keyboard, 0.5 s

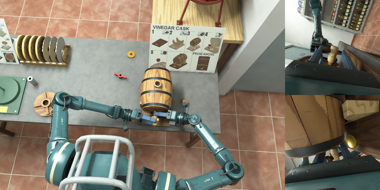R 85 1272 365, -88 40 25, 41 91 -2, 44. L 58 1276 327, 96 1 -27, -2 100 -3, 59. Base. Camera 1377, 0 93 36, 100 0 0

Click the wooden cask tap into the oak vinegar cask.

R> a11 f5 w4 L> d1 w8 x10
